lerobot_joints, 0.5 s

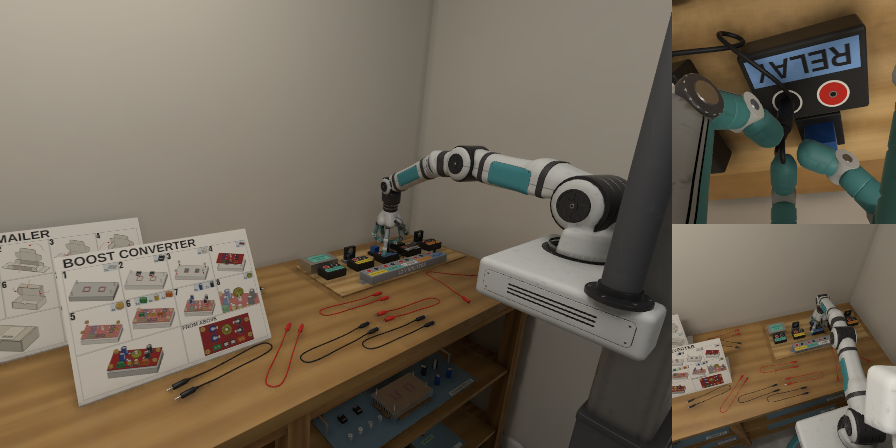R joints 13 78 37 -6 59 -30, 805 -195 76, 9 -12 -99, 94 35 5, 17, tips 0 -15 129, 108 -35 134, 10 13 130, -10 14 130, -109 -35 132. Torso joints 814. Base. Camera -198 864 570, 76 -59 -28, -60 -80 4
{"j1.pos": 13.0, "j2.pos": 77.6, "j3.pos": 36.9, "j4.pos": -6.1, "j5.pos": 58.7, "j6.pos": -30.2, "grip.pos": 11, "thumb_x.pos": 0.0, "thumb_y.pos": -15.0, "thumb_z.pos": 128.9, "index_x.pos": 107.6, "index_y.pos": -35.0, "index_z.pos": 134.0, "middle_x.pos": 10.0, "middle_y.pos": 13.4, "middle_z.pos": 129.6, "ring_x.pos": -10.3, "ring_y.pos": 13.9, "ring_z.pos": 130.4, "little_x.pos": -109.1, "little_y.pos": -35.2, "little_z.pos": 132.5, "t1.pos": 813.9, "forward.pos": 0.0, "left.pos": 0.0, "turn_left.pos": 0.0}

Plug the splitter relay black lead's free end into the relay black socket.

{"j1.pos": 13.0, "j2.pos": 79.9, "j3.pos": 34.9, "j4.pos": -6.2, "j5.pos": 58.4, "j6.pos": -30.2, "grip.pos": 15, "thumb_x.pos": 0.0, "thumb_y.pos": -19.8, "thumb_z.pos": 132.3, "index_x.pos": 113.0, "index_y.pos": -36.6, "index_z.pos": 128.5, "middle_x.pos": 12.0, "middle_y.pos": 16.7, "middle_z.pos": 131.9, "ring_x.pos": -12.3, "ring_y.pos": 17.0, "ring_z.pos": 133.7, "little_x.pos": -112.7, "little_y.pos": -36.4, "little_z.pos": 129.1, "t1.pos": 813.8, "forward.pos": -0.1, "left.pos": 0.1, "turn_left.pos": 0.0}
